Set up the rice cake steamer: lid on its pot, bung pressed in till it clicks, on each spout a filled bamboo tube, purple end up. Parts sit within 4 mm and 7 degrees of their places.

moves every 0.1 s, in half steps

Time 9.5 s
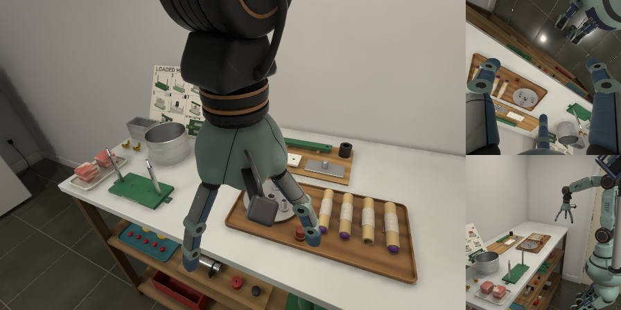C535 R500563302500600499407501536142t500418647i571541647m429541647e436476247

hold
B504502499
B513507495
B526514491
B538520487
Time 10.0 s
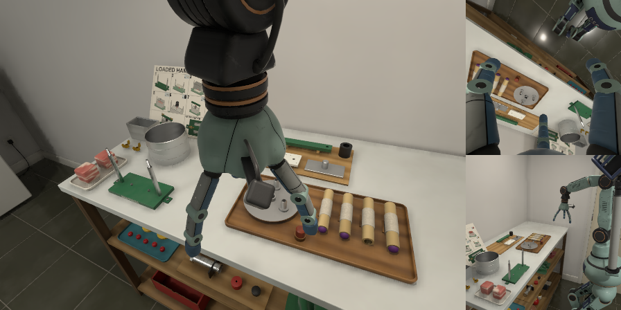C535 R500563309500600500407500537142t500418647i571541647m429541647e435476254

B546524484
B551527482
B551527482
B549525483
B544522485
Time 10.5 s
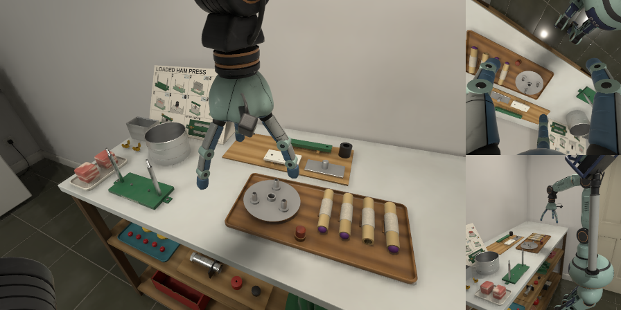C535 R501563336500600499410501543142t500418647i571541647m429541647e433476284

B535518488
B522512492
B509505496
hold
hold
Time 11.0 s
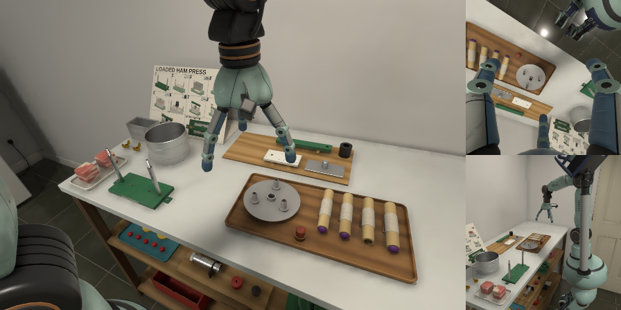C535 R502563343500600499411501545142t500418647i571541647m429541647e433476296

hold
hold
hold
hold
hold
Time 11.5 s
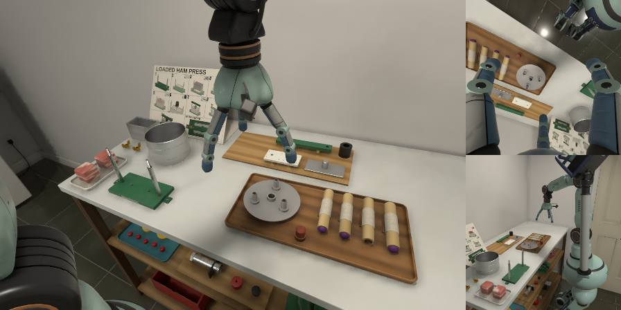C535 R502563344500600499411501545142t500418647i571541647m429541647e433476296

R509514510501504501500t500511500i491495500m509495500
R523528522504510504500t500512500i490494500m510494500
R537544534507518507500t500511500i491495500m509495500
R546556545508522509500t500507499i491495499m509495499
R554560553511526512500t500506500i491495500m509495500
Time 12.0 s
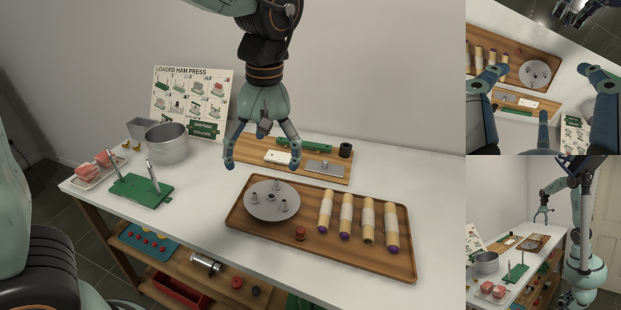C535 R510574352494600504418492557116t500433647i557533647m443533647e444478303

R558562558512528510500t500505500i491495500m509495500
R556574552511526509500t500506500i490494500m510494500
R543586542510522508500t500507500i490494500m510494500
R535594536508518506500t500508500i490494500m510494500
R531596531508516506500t500508500i490494500m510494500
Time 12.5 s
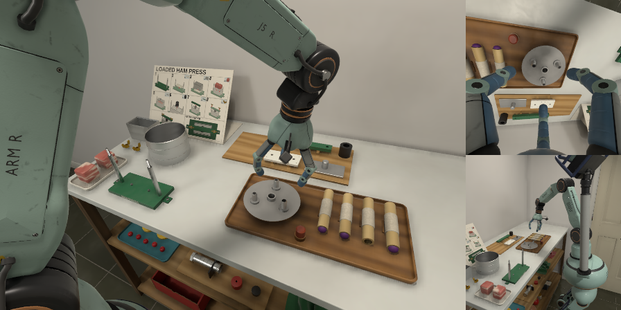C535 R522596365487598514434481572087t500444647i542524647m458524647e465488317

R527590524507514505500t500508500i490494500m510494500
R519578515507514505500t500508500i490494500m510494500
R510562508506512503500t500508500i489494500m511494500
R504542502504510502500t500511500i489494500m511494500
R501520501t500512500i489494500m511494500
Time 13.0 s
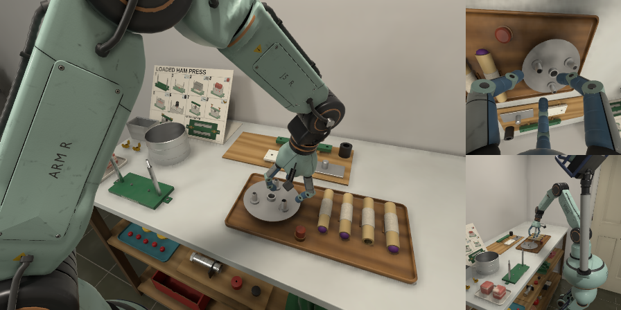C535 R526613369485597520443475578054t500458647i527516647m473516647e477496323

R499506501501502501500t500512500i495497500m505497500
Rt500513500i495497500m505497500
Rt500512500
Rt500507498i488493496m512493496
Rt500504500i499500500m501500500
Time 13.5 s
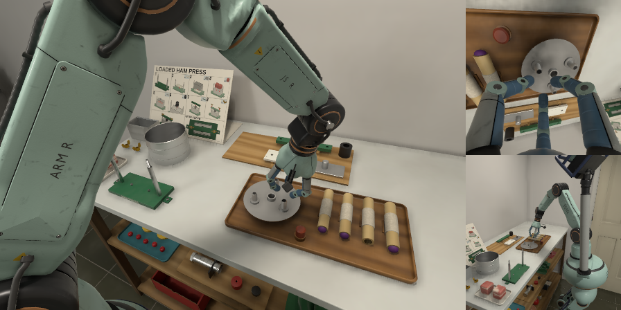C535 R525614369484597521443474578027t500475646i517510646m483510646e477497323

hold
hold
hold
R499516496i501500500m499500500
R499534493
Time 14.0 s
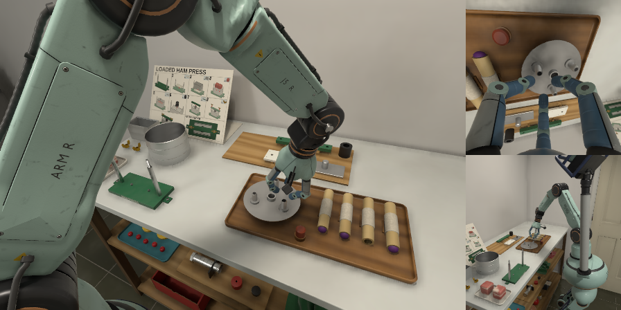C535 R525615368484597521443474578032t500476647i520512647m480512647e477497323

R499548496501500499500
R499552499
R499544499
R499534499
R500518500
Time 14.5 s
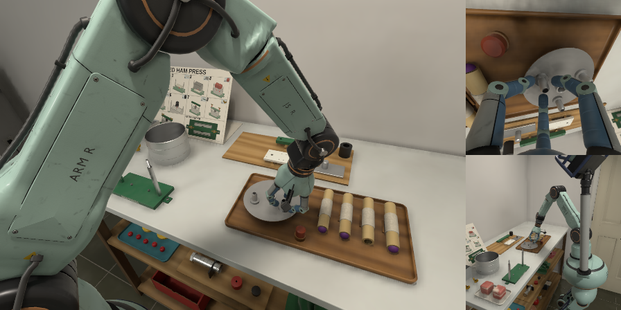C535 R525627368485596521443474578032t500476647i520512647m479512647e482502326

hold
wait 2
Rt500506500i495497500m505497500
hold
Rt500506500i495497500m505497500
Rt500506500i495497500m505497500
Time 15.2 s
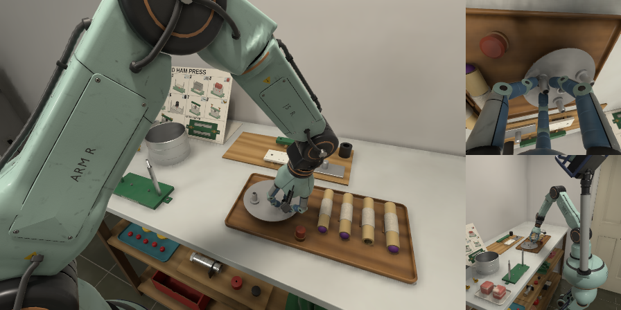C535 R525627368485596521443474578021t500482647i516509647m484509647e483503326

Rt500506500i495497500m505497500
Rt500506500i495497500m505497500
Rt500506499i499499499m501499499
Rt500504498i494497497m506497497
Rt500511494i484491491m515491491
R500500500t500517490i476486484m523487484
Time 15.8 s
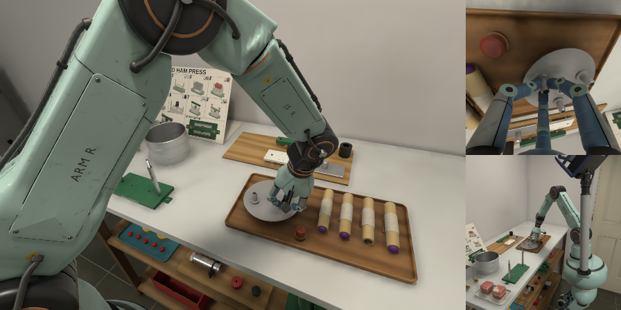C535 R525628368485597521443474578010t500489646i512507647m488506646e483503326

Rt500518489i475485482m525486482
hold
Rm525487483
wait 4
R501498499
hold
hold
hold
R499480499
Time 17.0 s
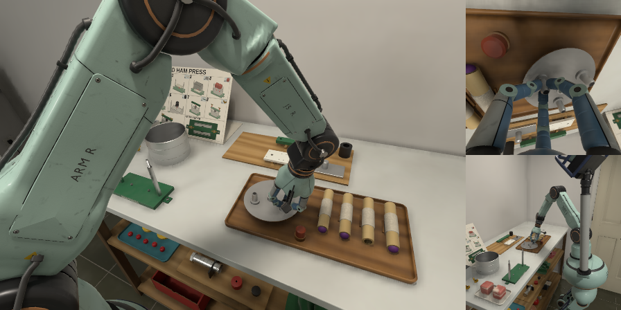C535 R525627367485597521443474578010t500489646i512507647m488507646e483503326

R497458500
R493438507501502501500
R485422516503502503500
R472418534504500502500t500516491i475487483m525487483
R457424550504500502500
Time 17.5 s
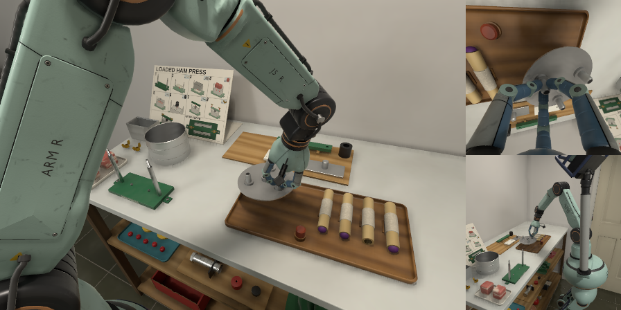C535 R522610371485596523444473578010t500490646i512507647m488507647e474494322

R445438561503502503500
R442448567
R442454570503500503500
R437458574
R436468572503500503500
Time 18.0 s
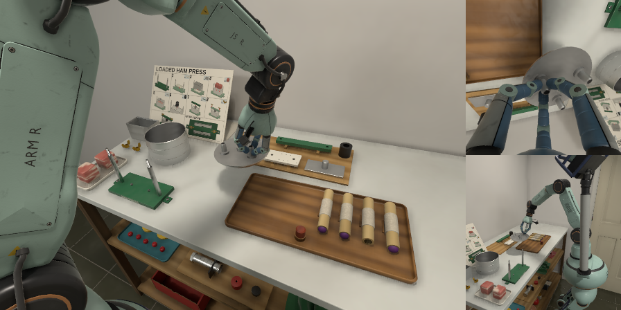C535 R504595392484596524445471578010t500490646i512507647m488507647e462490324

R433476575503502503500
R433484578
R433490578504500502500
R434496579506500503500i474487482
R434500576
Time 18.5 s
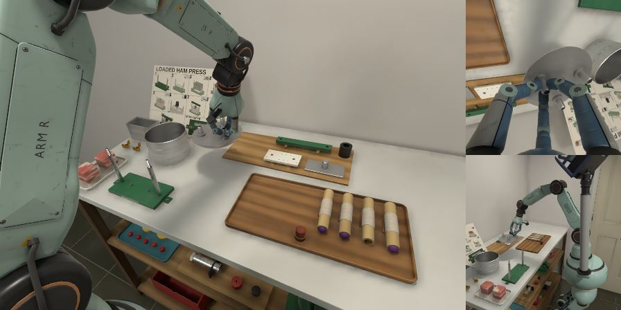C535 R485593414483595526446469578010t500490646i512507647m488507647e456491331

R433500578503502503500
R433502578
R434502576504500502500
R434504576504500502500
R430504578504502502500
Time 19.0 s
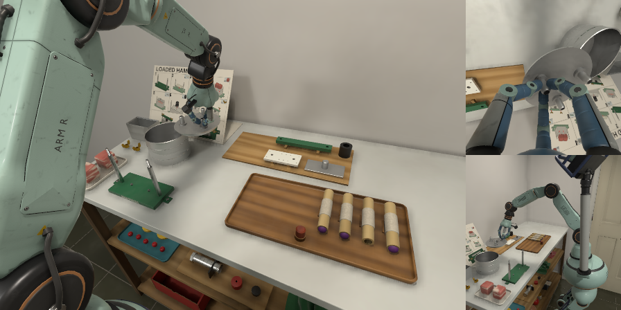C535 R466594435483595527447468579010t500490646i512507647m488507647e451497342

R430504572504502502500
R428502552506502503500
R431502531m526487482
R444500510506502503500
R460498501
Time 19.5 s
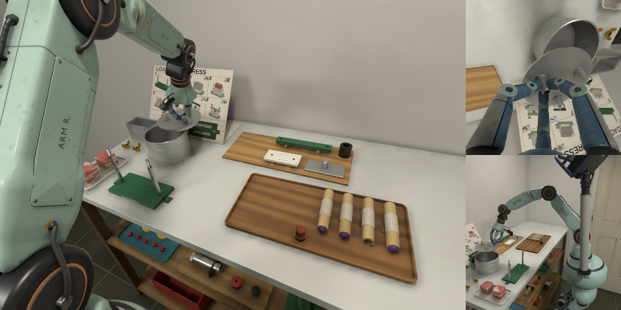C535 R448595445482594530449465578010t500490645i512508647m488507647e445500348

R482498498
hold
hold
R501498499501500501500
hold
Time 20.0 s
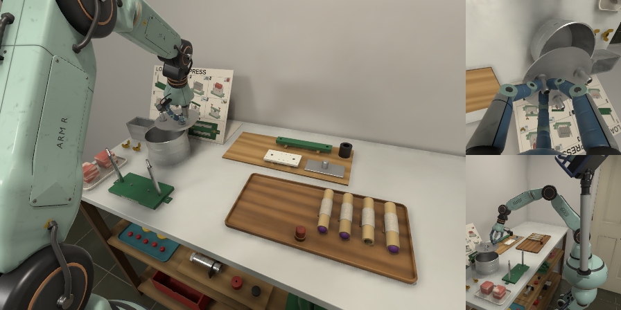C535 R447595445481593531449464578010t500490645i512508647m488507647e444500348

R500498500
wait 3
Rt500515492m526488482
hold
hold
R483504496501500501500
R464512493501502501500
R448518491501502501500
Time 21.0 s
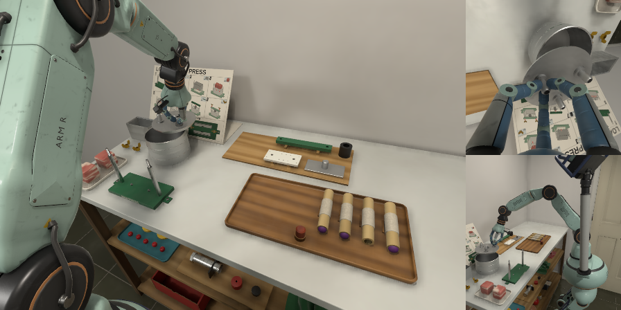C535 R443596445481593531450463578010t500490646i512507647m488508647e443499348

R442520490500502503500i473487481
R455520492500502503500
R473518495
R489518497
R496518498
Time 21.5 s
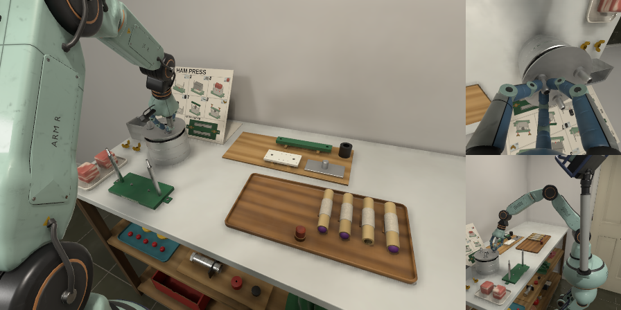C535 R433602443480593531451463579010t500490646i512507647m488508647e439499348

R500518500
R500516500
R500516500
R500514500
R501508499
